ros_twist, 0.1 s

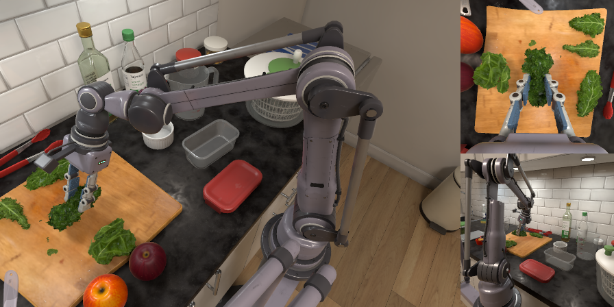R 407 277 90, 3 42 -91, 99 10 8, 27. Camera -17 390 656, 35 -57 -75, -79 -61 10

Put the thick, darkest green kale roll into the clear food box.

twist: {linear: {x: -0.008, y: -0.026, z: 0.041}, angular: {x: 0.00, y: 0.00, z: 0.00}}
gripper: {position: 0.025}
